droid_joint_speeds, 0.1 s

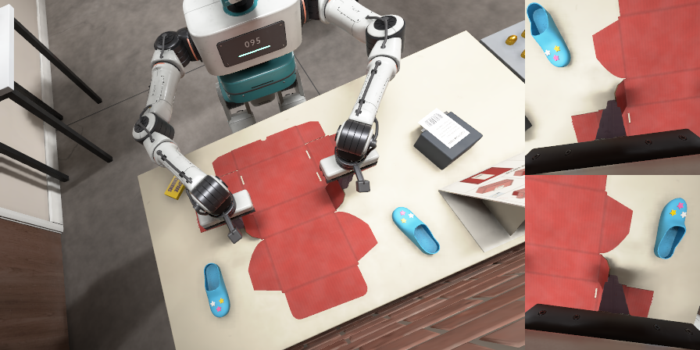R joints 92 20 -73 53 80 -106 28, 604 -198 891, 0 -1 -100, 6 -100 1, 0. L joints 104 14 -98 55 103 -94 44, 585 117 891, 0 0 -100, 6 -100 0, 0. Torso joints 233. Base. Camera 846 -60 1673, -42 -4 -91, 27 95 -17

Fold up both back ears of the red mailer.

[0.11, -0.29, -0.32, -0.11, 0.26, 0.18, 0.24, 1.00, -0.03, -0.50, -0.08, -0.50, 0.10, 0.03, 0.00, 1.00, 0.000, 0.000, 0.000, 0.00]
